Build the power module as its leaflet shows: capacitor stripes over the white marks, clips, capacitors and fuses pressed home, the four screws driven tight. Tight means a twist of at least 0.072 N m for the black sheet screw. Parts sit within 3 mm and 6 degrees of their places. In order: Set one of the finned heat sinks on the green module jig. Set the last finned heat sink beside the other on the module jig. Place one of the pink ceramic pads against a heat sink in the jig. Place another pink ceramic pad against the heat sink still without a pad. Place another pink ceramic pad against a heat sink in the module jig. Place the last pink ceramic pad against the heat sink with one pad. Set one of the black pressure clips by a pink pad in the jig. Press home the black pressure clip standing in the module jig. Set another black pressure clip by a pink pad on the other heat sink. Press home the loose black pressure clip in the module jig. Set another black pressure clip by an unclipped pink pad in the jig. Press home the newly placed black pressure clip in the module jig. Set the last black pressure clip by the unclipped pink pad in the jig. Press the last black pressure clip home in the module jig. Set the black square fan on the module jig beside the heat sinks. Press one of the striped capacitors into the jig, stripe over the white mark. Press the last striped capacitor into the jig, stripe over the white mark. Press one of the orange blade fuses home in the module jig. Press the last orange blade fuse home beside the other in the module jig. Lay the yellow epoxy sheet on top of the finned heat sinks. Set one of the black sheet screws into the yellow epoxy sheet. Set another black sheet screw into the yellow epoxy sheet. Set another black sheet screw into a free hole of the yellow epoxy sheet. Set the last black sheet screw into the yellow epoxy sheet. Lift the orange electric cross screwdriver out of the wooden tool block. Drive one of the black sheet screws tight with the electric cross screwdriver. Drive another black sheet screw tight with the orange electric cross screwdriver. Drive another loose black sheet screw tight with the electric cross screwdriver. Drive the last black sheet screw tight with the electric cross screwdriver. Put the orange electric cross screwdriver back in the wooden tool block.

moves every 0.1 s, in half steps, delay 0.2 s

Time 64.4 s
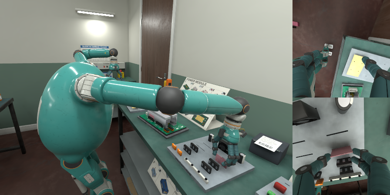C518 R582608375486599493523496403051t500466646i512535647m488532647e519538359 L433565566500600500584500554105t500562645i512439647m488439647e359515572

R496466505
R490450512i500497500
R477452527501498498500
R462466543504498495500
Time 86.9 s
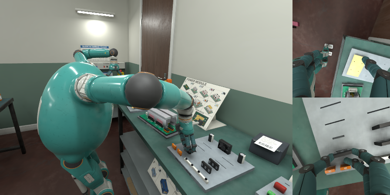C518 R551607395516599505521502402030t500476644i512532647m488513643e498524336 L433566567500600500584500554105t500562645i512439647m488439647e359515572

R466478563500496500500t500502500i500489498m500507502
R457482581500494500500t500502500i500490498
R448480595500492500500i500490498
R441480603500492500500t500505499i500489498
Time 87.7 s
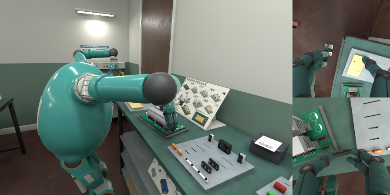C518 R533596426516598508529503404036t500473646i512530647m488521645e511526349 L433565566500600500584500554105t500562645i512439647m488439647e359515572

R441480605499494502500e551508614
R443480604502492501500e540504615
R448482597502492501500e527498611
R454490582500494500500
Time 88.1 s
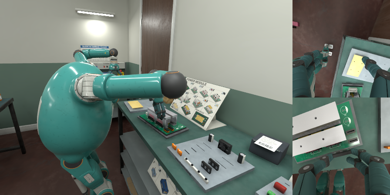C518 R520591450515599508534502406036t500473645i512530647m488520645e524528372 L433566567500600500584500554105t500562645i512439647m488439647e359515572

R463504566502496501500
R474528544502496501500
R486550525t500506499i500491498m500501500
R495560511
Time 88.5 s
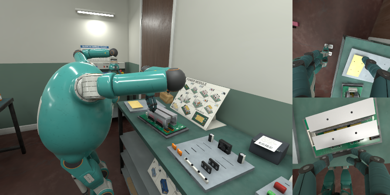C518 R510589469515598509538503407036t500473645i512530647m488520645e528529394 L433566567500600500584500554105t500562645i512439647m488439647e359515572

R499556504
R500538500i500490498
R500516500
R500502500
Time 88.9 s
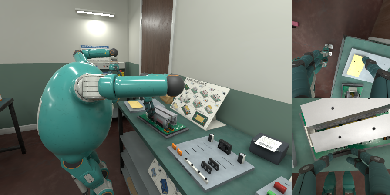C518 R508601473515598509539503408036t500473646i512530647m488521645e529536399 L433565566500600500584500554105t500562645i512439647m488439647e359515572

R500500500
hold
R501502502498502501500
R502506509496504501500
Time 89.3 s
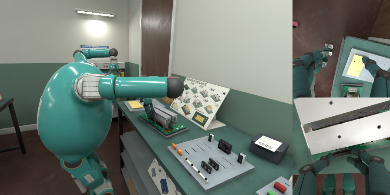C518 R508603473515598510539503408036t500473646i512530647m488521645e529537399 L433565567500600500584500554105t500562645i512439647m488439647e359515572

R500512508498504501500
R501516504
R502514501
R502510501
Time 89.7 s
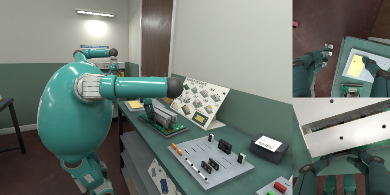C518 R508605474514599507537502407036t500473646i512530647m488521645e529538401 L433566567500600500584500554105t500562645i512439647m488439647e359515572

R501508502
R501508502
R502506501
R500506500
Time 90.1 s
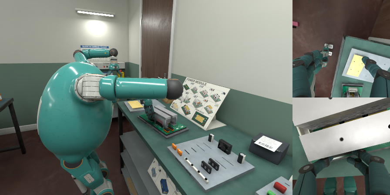C518 R508607474514599507537502407036t500473646i512530647m488521645e529540401 L433565566500600500584500554105t500562645i512439647m488439647e359515572

R500506500
hold
hold
Rt500504499i500493499
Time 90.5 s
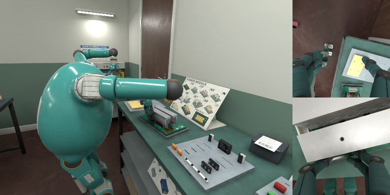C518 R508608474514599508537502407036t500472646i512530647m488521645e529541402 L433565566500600500584500554105t500562645i512439647m488439647e359515572

Rt500502500i500498500
Rt500499500i500501500m500501500
Rt500498500i500502500m500502500
Rt500497500i500503500m500504500
R502500501t500495500i500504500m500505500
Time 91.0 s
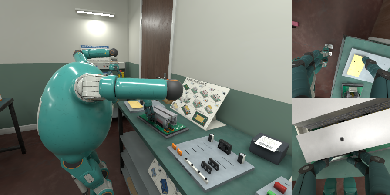C518 R508608474514599508537502407038t500471646i512531647m488521645e529541401 L433566566500600500584500554105t500562645i512439647m488439647e359515572

Rt500492500i500505500m500511501
Rt500492500i500502500
Rt500496500m500508501
Rt500500499
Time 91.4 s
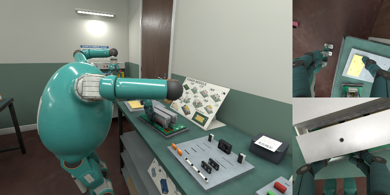C518 R509608474514599508537502407047t500467646i512535647m488527646e529541401 L433565566500600500584500554105t500562645i512439647m488439647e359515572

R500498500
R500484500t500501500
R501470498
R502470494498500499500
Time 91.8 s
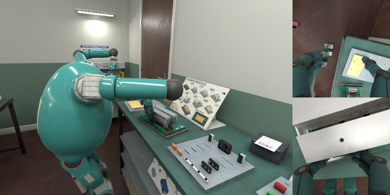C518 R509608474514599507537502407054t500464645i512536647m488534647e529541401 L433565566500600500584500554105t500562645i512439647m488439647e359515572

R505478489
R512488481496500499500
R516498474495500496500
R519500470493500496500
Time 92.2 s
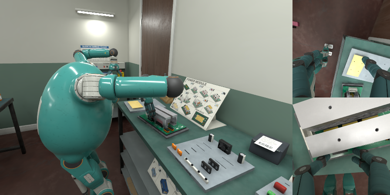C518 R510602473515599507537501407054t500464646i512535647m488534647e529537400 L433565567500600500584500554105t500562645i512439647m488439647e359515572

R519502470495500496500
R516508476497500497500
R509514484496500499500e501498490
R504514493
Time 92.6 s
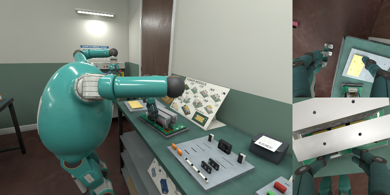C518 R513602467517598503537496407054t500464646i512535647m488534647e529536395 L433565567500600500584500554105t500562645i512439647m488439647e359515572

R502514499
R501520498
R501524496
R501524496
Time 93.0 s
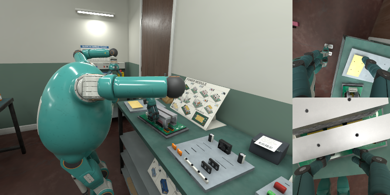C518 R514604465518598502537496407053t500465645i512535647m488534647e529536394 L433565566500600500584500554105t500562645i512439647m488439647e359516572

R501524496t500498501
R501522496
R502518494t500497502
R502504494t500496502
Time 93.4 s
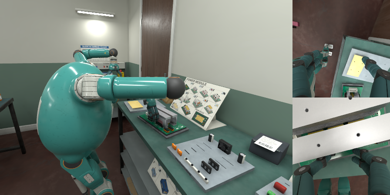C518 R514605465517598504537498407052t500466644i512535647m488534647e529537393 L433566566500600500584500554105t500562645i512439647m488439647e359515572

R502492494
R501492498t500498502
R499494502t500500501
Rt500501500
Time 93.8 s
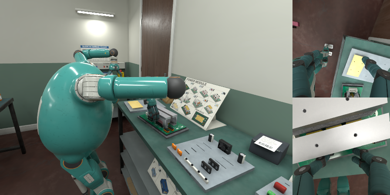C518 R515604464517598502537496407056t500462646i512535647m488534647e529536393 L433566567500600500584500554105t500562645i512439647m488439647e359516572

Rt500502499
R500500500
R498496499
R499488498
R499472498
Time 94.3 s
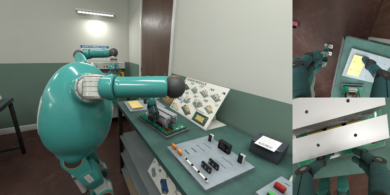C518 R515603465518598501537495407054t500464646i512535647m488534647e529535394 L433565566500600500584500554105t500562645i512439647m488439647e359516572

R501456498
R504442495
R508438486
R520456468499498502500
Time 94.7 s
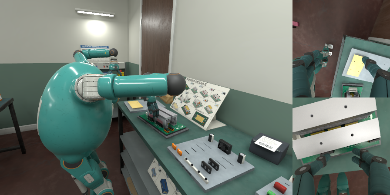C518 R514597464518598501537495407054t500464646i512535647m488534647e529532393 L433565566500600500584500554105t500562645i512439647m488439647e359516572

R534480450498496506500
R549500429498496508500e481490413
R560512412497494510500
R568516401497494511500
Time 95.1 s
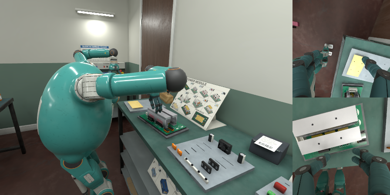C518 R519587458516599501538495408054t500464646i512535647m488534647e527527384 L433566567500600500584500554105t500562645i512439647m488439647e359516572

R571520398497494511500
R574520395497492511500
R574518395497492511500
R574518395497492511500
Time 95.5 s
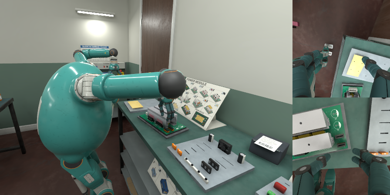C518 R531590439509600500542496409054t500464646i512535647m488534647e520527362 L433565566500600500584500554105t500562645i512439647m488439647e359515572

R571518396497492511500
R571518396497492511500e479496473
R574518395497492511500
R576518395497492510500
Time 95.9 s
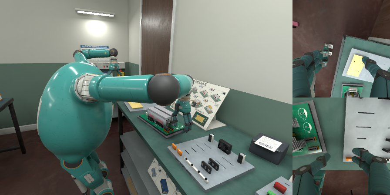C518 R549595412498600497548499412054t500464646i512535647m488534647e512527350 L433565566500600500584500554105t500562645i512439647m488439647e359515572

R573520397497494510500
R566518405497494510500
R557516417495492509500
R544512436496494505500
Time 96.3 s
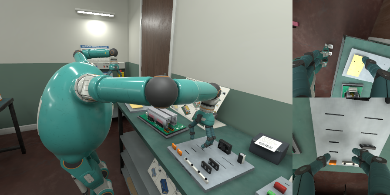C518 R565599389489599495552502415054t500464646i512535647m488534647e511529348 L433565566500600500584500554105t500562645i512439647m488439647e359516572

R532510455497496503500
R517506478
R506502495
hold
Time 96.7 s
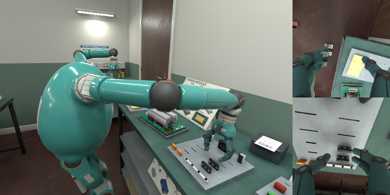C518 R575601373483598493555503417054t500464646i512535647m488534647e514533352 L433565566500600500584500554105t500562645i512439647m488439647e359516572

hold
R500500500
hold
R500508500
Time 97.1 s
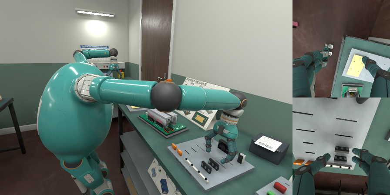C518 R575602373484598492556503417054t500464646i512535647m488534647e515533353 L433565567500600500584500554105t500562645i512439647m488439647e359516572

R500522500
R500532500
R501530498
R501526498
R500520500
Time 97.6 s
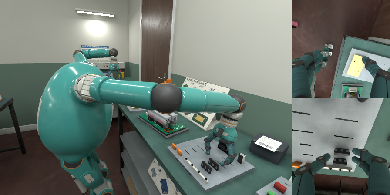C518 R575606373484598492556503417054t500464646i512535647m488534647e515535353 L433565566500600500584500554105t500562645i512439647m488439647e359516572

R498514499
hold
hold
hold
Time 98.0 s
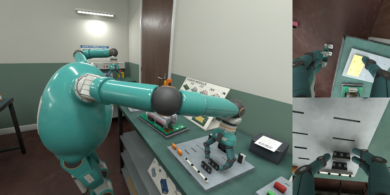C518 R575610372484598492556503417054t500464646i512535647m488534647e515537353 L433565566500600500584500554105t500562645i512439647m488439647e359516572

Rt500505500i500494500m500495500
hold
Rt500505500m500495500
Rt500505500i500494500m500495500
Rt500501500i500498500m500499500
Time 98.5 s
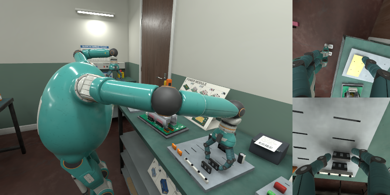C518 R575610372484598492556503417048t500467646i512532647m488532647e515537353 L433565566500600500584500554105t500562645i512439647m488439647e359516572

Rt500509498i500493498m500493499
Rt500517495i500488496m500487497
Rt500521493i500485495m500483495
R500490500t500517494i500490497
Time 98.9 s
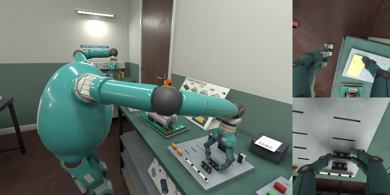C518 R575610372484598492556503417042t500470646i512527647m488529647e515537353 L433565566500600500584500554105t500562645i512439647m488439647e359516572

R500470500t500516495i500494499m500483496
R498458508t500512497i500500501m500484496
R495458524t500509498i500502501m500485497
R490464545499498502500t500506499i500504502m500486497e502480509
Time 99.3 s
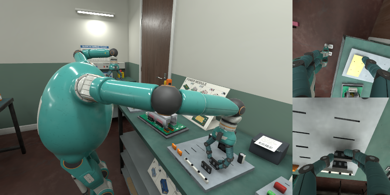C518 R575607372484598492556503417031t500475644i512514643m488531647e515536353 L433566567500600500584500554105t500562645i512439647m488439647e359516572

R484474566499496502500t500504500i500505502m500488498
R478478585500494500500t500503499i500505501m500489498
R476478601500494500500t500503499i500504501m500490498
R475474611500494500500t500503499i500504500m500492498
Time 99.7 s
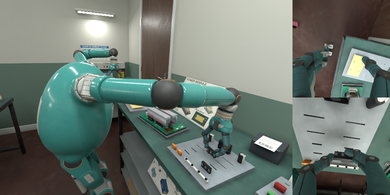C518 R573600382484598492557502418033t500474645i512517645m488531647e516532354 L433565566500600500584500554105t500562645i512439647m488439647e359516572

R471474617499494502500i500502501m500490498
R471474617499494502500t500507499i500499500m500489498
R473476615502494501500t500509498i500497500m500488498
R473474615502494501500t500510497i500497499m500488497e525490568
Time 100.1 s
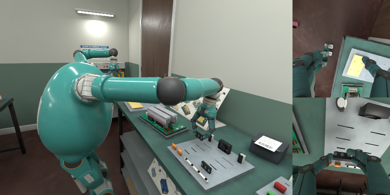C518 R567594406484598491561502421037t500472645i512521645m488530647e520531362 L433565566500600500584500554105t500562645i512439647m488439647e359516572

R472474615500494500500t500509498m500489498
R471474617500494500500t500507498m500490498
R473476617502494501500t500506499i500501501
R473474615502494501500t500505499i500502501m500491498
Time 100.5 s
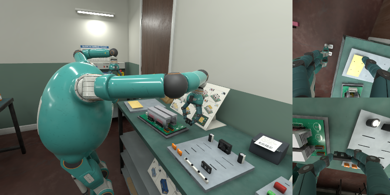C518 R561588432485598490564502424034t500473645i512519645m488530647e526530377 L433565566500600500584500554105t500562645i512439647m488439647e359515572

R474474613500496500500
R475480603500496500500t500504499i500502500
R477490589500494500500m500492498
R483512570
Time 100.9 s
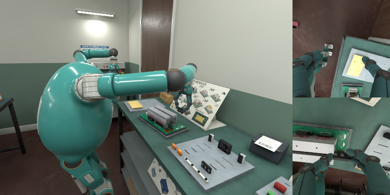C518 R556583457485598490567503426036t500473645i512520646m488530647e529529398 L433565566500600500584500554105t500562645i512439647m488439647e359515572

R489538549t500505499m500490498
R496560528t500508499i500498500m500489498
R499576510t500509498m500488497
R499576502
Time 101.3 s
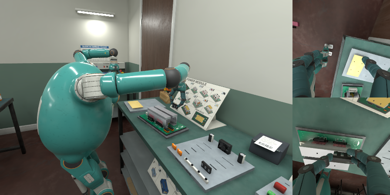C518 R551585474485598489569502428037t500472646i512521645m488530647e528531412 L433566567500600500584500554105t500562645i512439647m488439647e359515572

R500562500t500507498m500490498
R499538502t500505498i500501500m500491498
R498516499t500504499i500502500m500492498
Rt500503499i500503500
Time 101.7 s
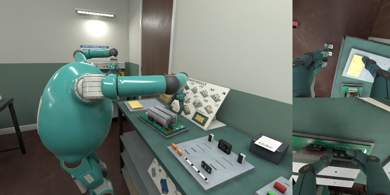C518 R551601475485598489569502428035t500473646i512519645m488530647e528539414 L433565566500600500584500554105t500562645i512439647m488439647e359516572

Rt500505499i500501500m500491498
Rt500508499i500499500m500490498
R500504500496498505500t500511497i500496499m500488497
R500512500490498512500
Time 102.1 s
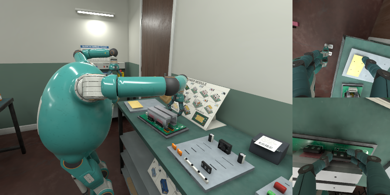C518 R551603475486598489569502428037t500471646i512522645m488529647e528540413 L433565566500600500584500554105t500562645i512439647m488439647e359515572

R500516500490498514500t500509498i500498500m500489498
R500516500t500507498i500501500m500490498
R499514498t500506499
R497510497t500505499i500502500m500491498
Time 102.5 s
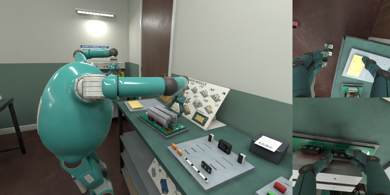C518 R551605475479596484570504429034t500473645i512518645m488530647e527541419 L433566567500600500584500554105t500562645i512439647m488439647e359516572

R497508497t500504499
R499508498i500502501
R500508500t500505499i500501501m500490498
R500506500t500507498i500499500m500489498
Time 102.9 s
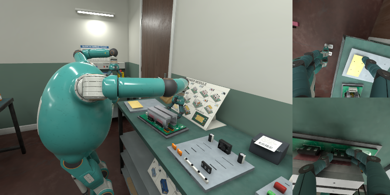C518 R550607474478596484570504429036t500472646i512520645m488530647e527543419 L433565566500600500584500554105t500562645i512439647m488439647e359515572

R500506500
hold
Rm500490498
R501502498
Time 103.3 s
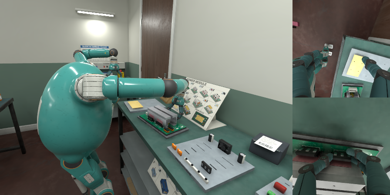C518 R550609474478596484570504429036t500472646i512520645m488529647e526543419 L433565567500600500584500554105t500562645i512439647m488439647e359515572

hold
Rt500504499m500495499
Rt500501500m500500501
Rt500498500i500502500m500502500
Rt500497500i500503500m500503500
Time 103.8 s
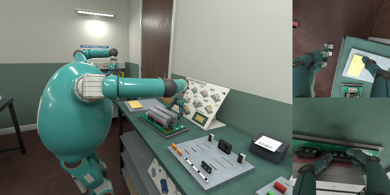C518 R550609474478596484570504429036t500472645i512520645m488529647e527544419 L433566567500600500584500554105t500562645i512439647m488439647e359515572

Rt500496500i500505500m500504500
Rt500493500i500512501m500507500
Rt500493500i500512501m500507500
Rt500496500m500502500
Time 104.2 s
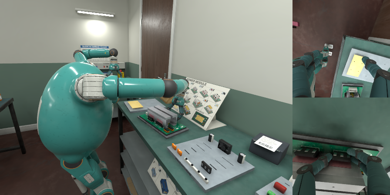C518 R550609474478596484570504429043t500468645i512523645m488533647e527544419 L433566566500600500584500554105t500562645i512439647m488439647e359516572

Rt500499500m500499500
Rt500501500
R500492500i500502500
R500476500
R501470498
